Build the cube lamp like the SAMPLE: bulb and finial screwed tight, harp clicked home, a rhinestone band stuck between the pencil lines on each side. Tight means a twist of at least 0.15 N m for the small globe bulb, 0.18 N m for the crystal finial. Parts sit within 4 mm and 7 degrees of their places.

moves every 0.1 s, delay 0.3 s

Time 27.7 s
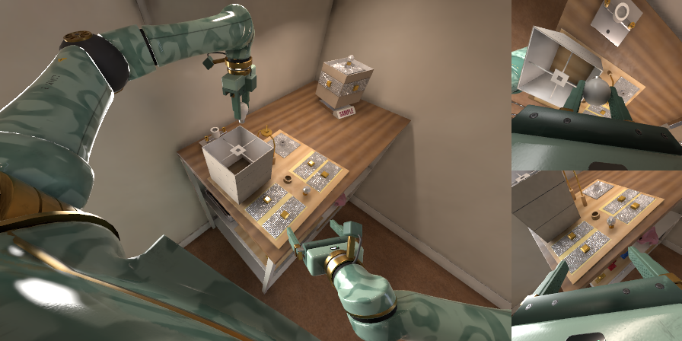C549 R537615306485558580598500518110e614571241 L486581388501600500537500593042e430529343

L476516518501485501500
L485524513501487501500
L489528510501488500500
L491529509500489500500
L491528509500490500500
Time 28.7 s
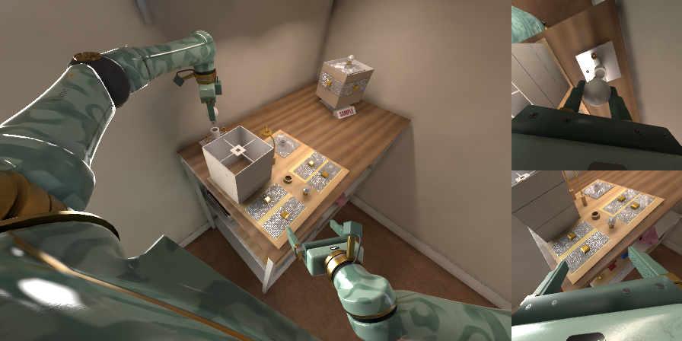C549 R537615305485558580598500518110e613571241 L459598407500600500481500598042e429537342

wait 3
L500501500
L500502500501500499500
L501503501
L500504501
L500505501
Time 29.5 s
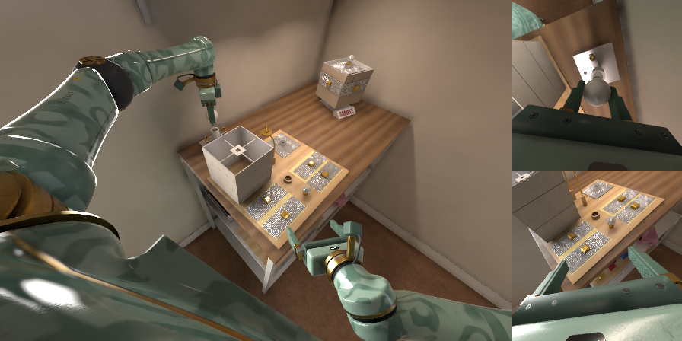C549 R537615306485558580598500518110e614571241 L459601408500600500478500598042e430538343

L500505500501500499500
L500504500
L499504500
L500503500
L500503499
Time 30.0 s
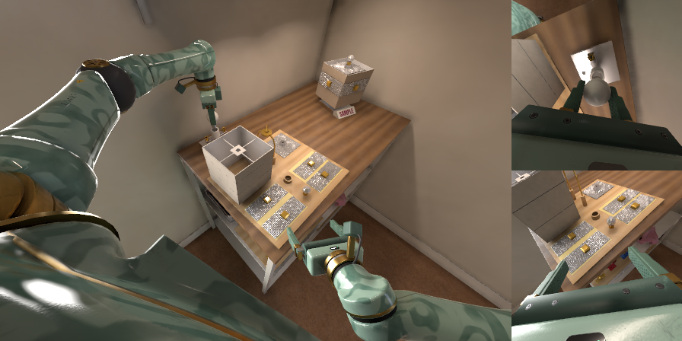C549 R537615305485558580598500518110e613571241 L459603409501600501478499598042e429540342

L500502499
L500502500
L500503500
L500503499
L500503499
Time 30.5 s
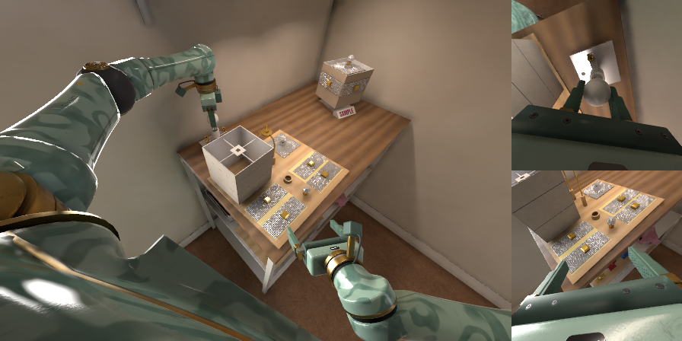C549 R537615306485558580598500518110e613571241 L459605409502600502478499598042e429541342

L500503499
L500503500
L500503500
L501503500500500500500
L501499499
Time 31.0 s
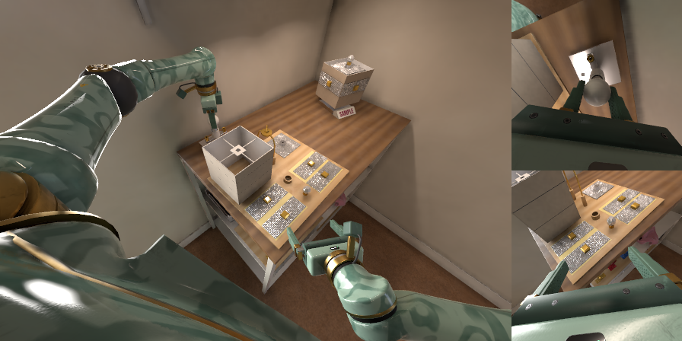C549 R537615306485558580598500518110e614571241 L459607409502600502478499598043e430542342

hold
hold
hold
hold
hold
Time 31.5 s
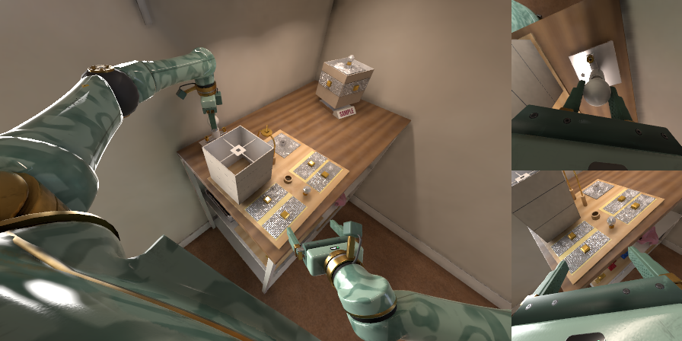C549 R537615305485558580598500518110e614571241 L459608409502600501478500598042e431542342

L502500499500513500500
L502500499500528500500
L502501499501541500500
L502501500501549500500
L502501500500552500500
L502501500500553500500
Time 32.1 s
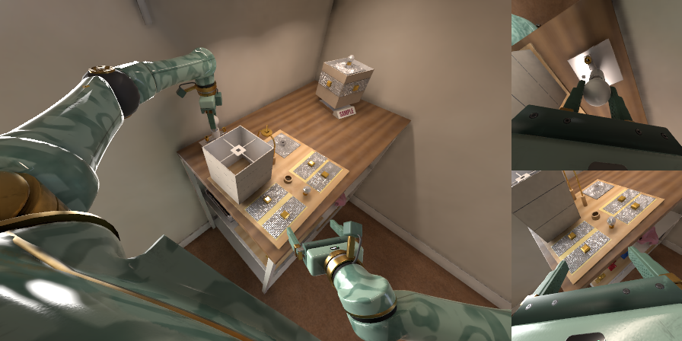C549 R537615306485558580598500518110e614571241 L459608409502600501497499600042e431542342

L502501500501555500500
L502501500500552500500
L502501500500540499500
L502501501500526499500
L503501501500520500500e502498500
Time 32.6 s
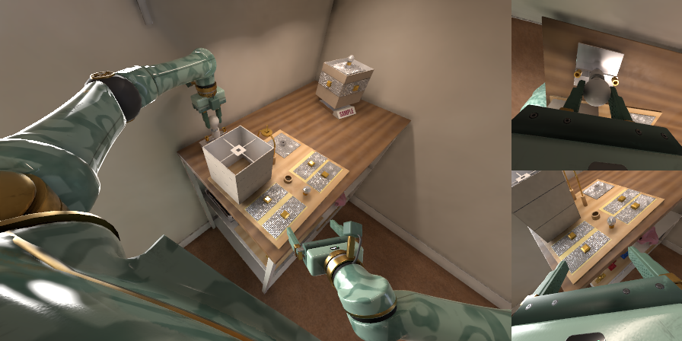C549 R537615306485558581598500518110e614571241 L459608409501600501579498561042e431545342

L503501501500518499500
L503501501500518499500
L503501501500521500500
L503501501500533500500
L503501501500546499500
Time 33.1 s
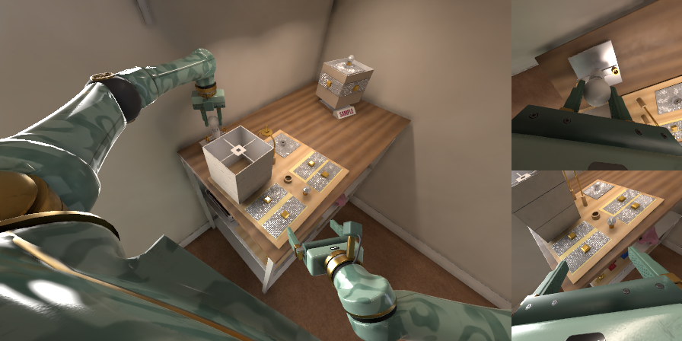C549 R537615306486557581598500518110e614571241 L458608409501600501599499513042e431545342

L503501501500553499500
L503501501500554500500
L504501500500555499500
L504501500500553499500
L504501500500550499500e501501500
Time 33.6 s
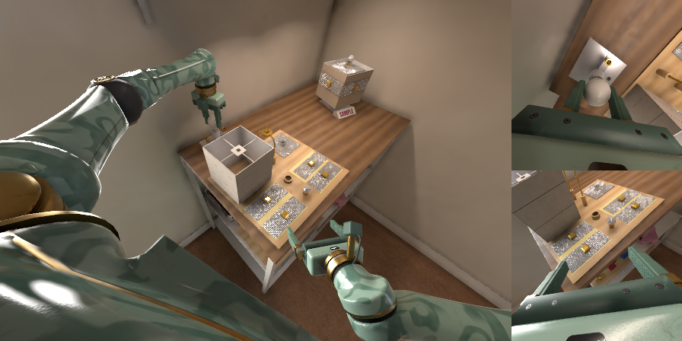C549 R537615306486557581598500518110e614571241 L458608409501600501586499449042e431547342

L504501500500545499500e501500500
L504501500500536499500
L505501500500525500500
L505501500500513500500
hold
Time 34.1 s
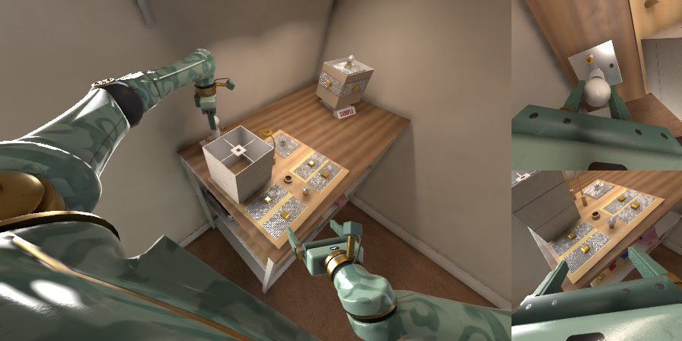C549 R537615306486558581598500518110e614571241 L458608409501600501510501401042e431548342

L505501499500501499500
hold
hold
L501499500500500500500
hold
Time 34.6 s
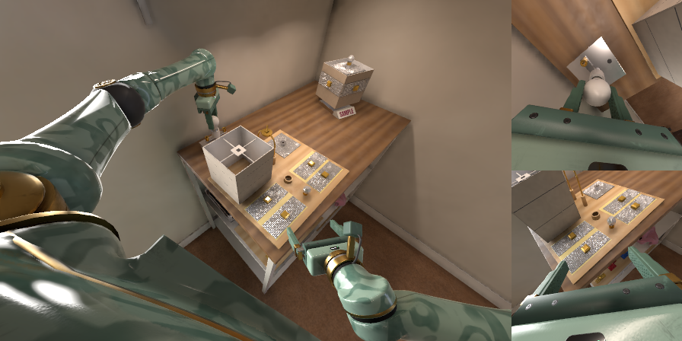C549 R537615306486558581598500518110e614571241 L458608409501600501487501401042e431548342

hold
hold
L500499500
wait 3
L500499500500500500513
hold
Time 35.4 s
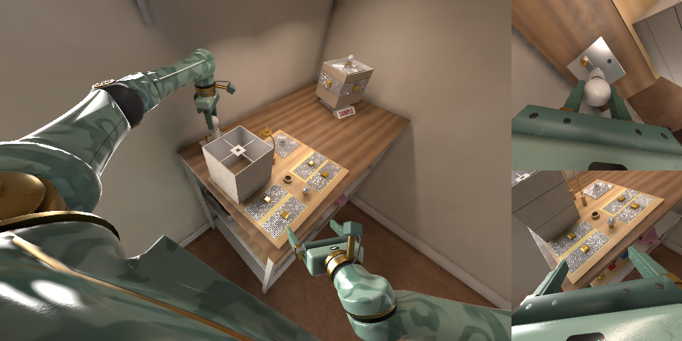C549 R537615306485558580598500518110e613571241 L458608409501600501487501401042e431548341

L500500499
L501500499500492499500
L503501499500479499500
L503501499500465499500
L502500500500455500500
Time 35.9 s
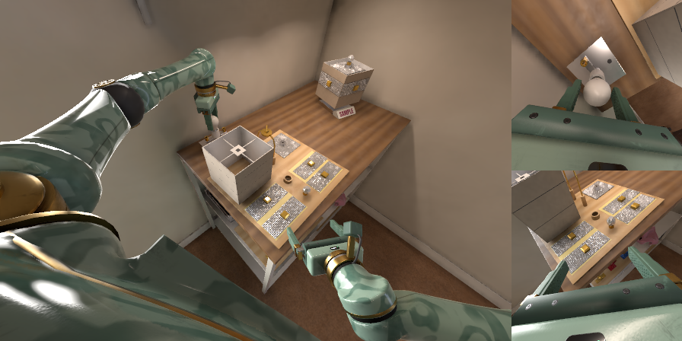C549 R537615306485558580598500518110e613571241 L458608409501600501489501401055e431548341

L500499500500450500500
L500499499500448500500
L500499499500447500500
L500499500500447500500
L500499500500447500500e500493501
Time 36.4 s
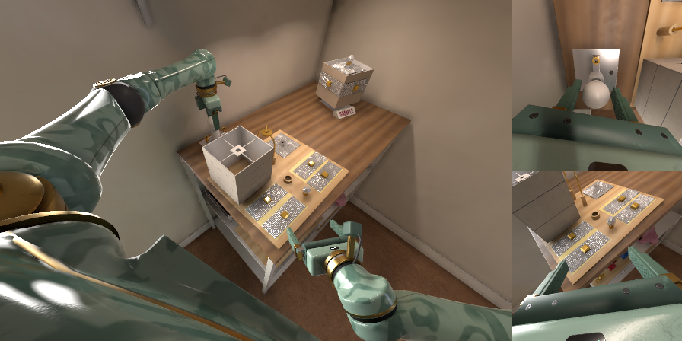C549 R537615306485558580598500518110e613571241 L459608409502600501559500419055e431548342

L500500499500446499500
L499500499500447499500
L499499499500447500500
L500499500500447500500
L500499500500446500500
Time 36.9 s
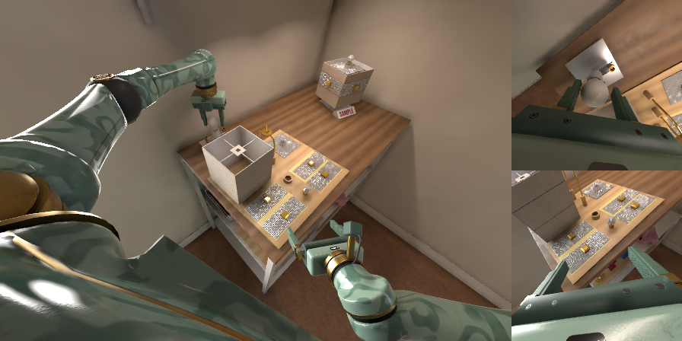C549 R537615305485558580598500518110e613571241 L459608409502600501600498506055e430546342

L500500499500447500500
L500499499500447500500
L500499500500449500500
L500499500500453499500e500494501
L500500499500461499500
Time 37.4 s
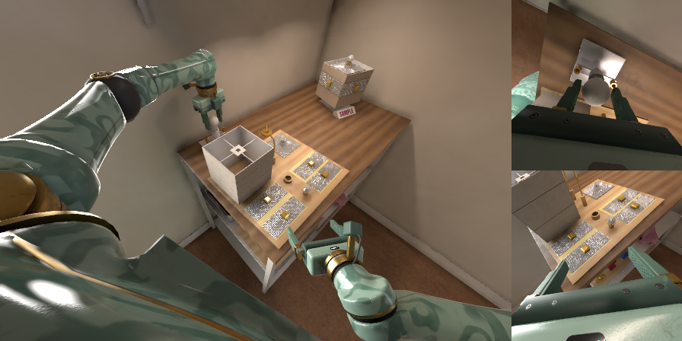C549 R537615305485558580598500518110e613571241 L459608409501600501549498587055e430545342

L499499500500472500460
L499500500500484500460
L500499499500493500460
L500499499501499500490
L500499499500501500490
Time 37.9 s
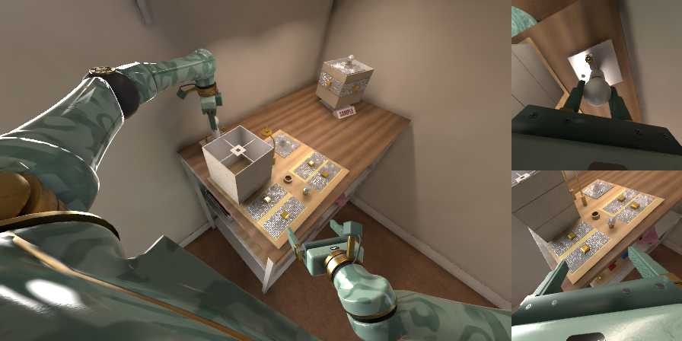C549 R537615305485558580598500518110e614571241 L459608409502600501481500598042e431543342

L500499499500501500490
hold
hold
hold
hold
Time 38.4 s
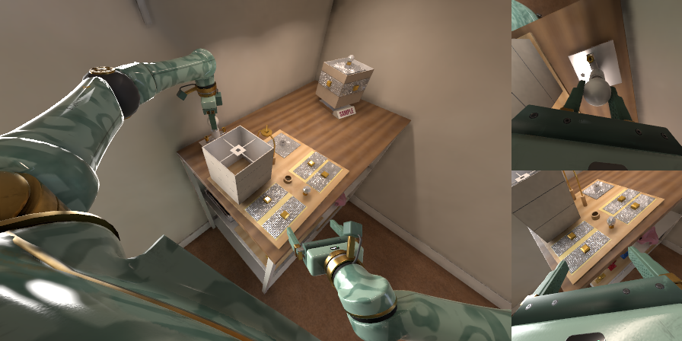C549 R537615305485558580598500518110e614571241 L459608409502600501478500598042e431543342

L500499499500513500500
L500500499500528500500
L500500499501540500500
L500500500501547500500
L500500500501552500500
L500500500501553500500
L500500501501553500500
